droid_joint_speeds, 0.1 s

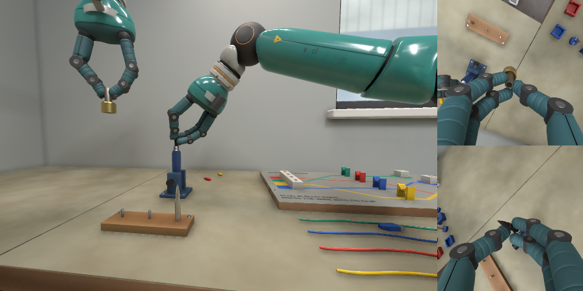R joints 102 31 -48 86 -98 69 -63, 552 147 124, 15 67 -73, 74 -57 -36, 0, tips 0 -8 146, 12 10 147, -12 6 146. L joints 140 81 -89 104 -62 99 167, 459 240 205, -1 1 -100, -40 92 1, 0, tips 0 10 145, 12 -11 146, -12 -3 145. Torso joints 396. Base. Camera 188 11 123, 99 12 -6, 12 -99 0

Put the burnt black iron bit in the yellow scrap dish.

[0.08, 0.01, 0.03, -0.02, 0.05, 0.06, 0.01, 1.00, 0.000, 0.000, 0.000, 0.000, 0.000, 0.000, 0.000, 0.000, 0.000, 0.00, 0.00, 0.00, 0.00, 0.00, 0.00, 0.00, 1.00, 0.000, 0.000, 0.000, 0.000, 0.000, 0.000, 0.000, 0.000, 0.000, 0.000, 0.000, 0.000, 0.00]
